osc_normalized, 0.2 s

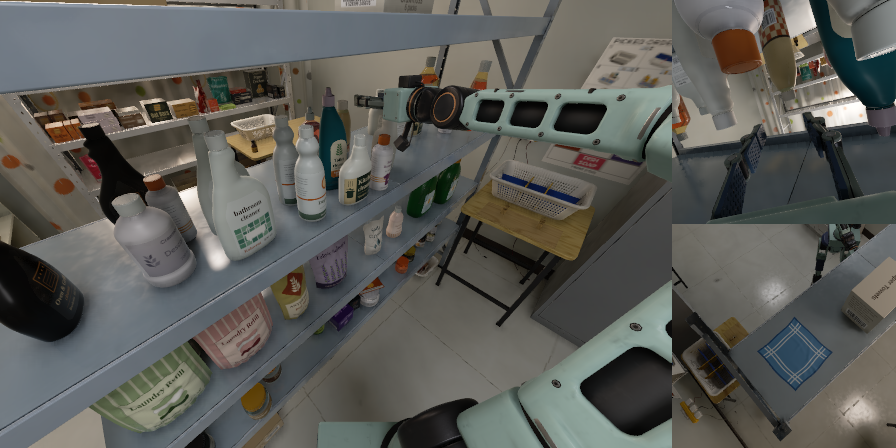R 694 41 1380, 90 41 -15, -41 91 1, 61. Base. Head 0 40. Camera 5 135 1536, 76 0 -65, 0 -100 0

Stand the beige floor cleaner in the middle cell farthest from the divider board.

[0.234, 0.134, 0.062, 0.012, -0.038, 0.029, 0.12, 0.000, 0.000, 0.000, 0.000, 0.000]
